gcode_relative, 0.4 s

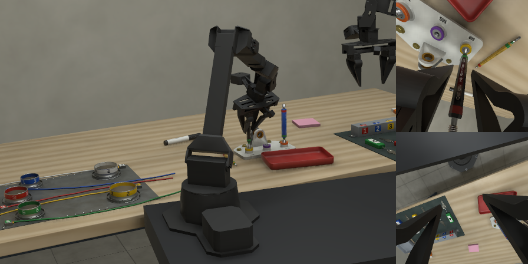R 286 -41 255, -3 -1 -100, -3 100 -1, 66. L 528 223 89, 40 16 -90, -40 92 -2, 30. Camera -1266 807 638, 93 -22 -28, -25 -97 -4

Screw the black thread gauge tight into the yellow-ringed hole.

T2 G91 G1 X0.2 Y-0.6 Z0.3 A0.9 B-0.2 C7.1 S7.4
